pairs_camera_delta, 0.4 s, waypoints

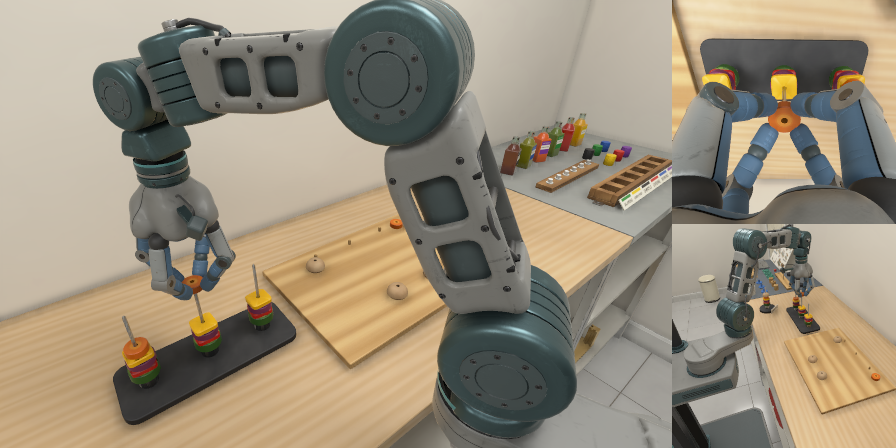R -208 80 549, 1 85 52, -99 -7 12, 25, tips 0 -22 156, 22 0 156, 0 22 156, -22 0 156. Base. Camera 516, -1 -86 -52

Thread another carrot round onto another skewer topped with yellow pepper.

position x=+1 y=+33 z=+20 grip=-15 thumb thumb_x=+0 thumb_y=+9 thumb_z=-4 index index_x=-15 index_y=+0 index_z=-7 middle middle_x=+0 middle_y=-15 middle_z=-7 ring ring_x=+15 ring_y=+0 ring_z=-7 | base forward=+0 left=+0 turn_left=+0.0
